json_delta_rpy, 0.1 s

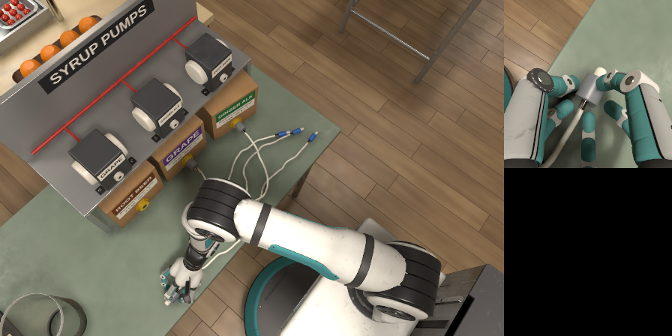R 451 296 25, 0 60 -80, 95 -24 -19, 41, tips 0 -30 147, 28 -9 147, 17 24 146, -15 22 145, -25 -9 145. Base. Camera 244 256 1321, 21 -31 -93, -77 -64 4

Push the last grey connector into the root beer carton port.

{"arm": {"position": {"x": -0.4, "y": -0.4, "z": -2.1}, "grip": 0.18, "thumb": {"thumb_x": 0.0, "thumb_y": 3.4, "thumb_z": 0.0}, "index": {"index_x": -3.3, "index_y": 1.1, "index_z": 0.0}, "middle": {"middle_x": -3.0, "middle_y": -3.1, "middle_z": 0.0}, "ring": {"ring_x": 2.2, "ring_y": -2.7, "ring_z": -0.5}, "little": {"little_x": 3.4, "little_y": 1.0, "little_z": -0.5}}}
